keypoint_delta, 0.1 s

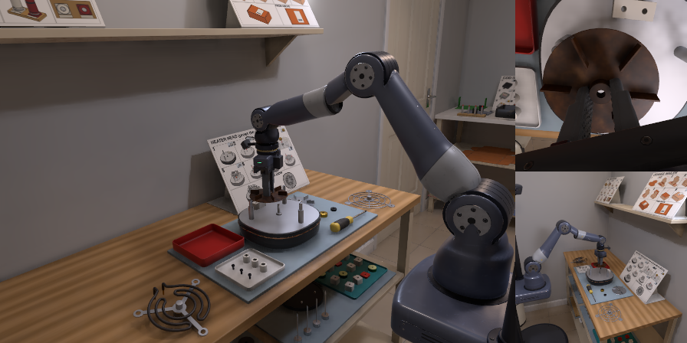R 12 412 1058, -1 100 1, 39 0 92, 21. Base. Camera 571, -2 31 95, 100 5 0

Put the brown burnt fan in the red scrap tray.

R458494482507500519491500479 B500500500
